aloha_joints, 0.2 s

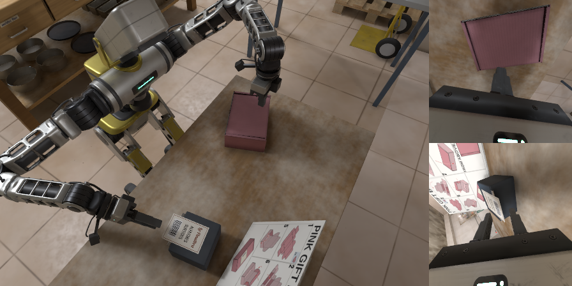R joints 119 98 -114 124 -91 36 -83, 458 -328 95, 78 38 -49, -48 -13 -87, 38. L joints 132 29 -118 78 -54 93 47, 484 173 172, 0 0 -100, -9 100 0, 0. Torso joints 271. Base. Camera 755 -408 846, -36 43 -82, 79 61 -2
[2.296, 0.500, -2.064, 1.365, -0.946, 1.620, 0.815, 0.00, 2.081, 1.718, -1.986, 2.170, -1.593, 0.631, -1.453, 0.35, 0.271, 0.000, 0.000, 0.000]

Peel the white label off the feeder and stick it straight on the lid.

[2.295, 0.499, -2.065, 1.364, -0.946, 1.620, 0.814, 0.00, 2.061, 1.666, -2.004, 2.148, -1.625, 0.587, -1.415, 0.35, 0.271, 0.000, 0.000, 0.000]
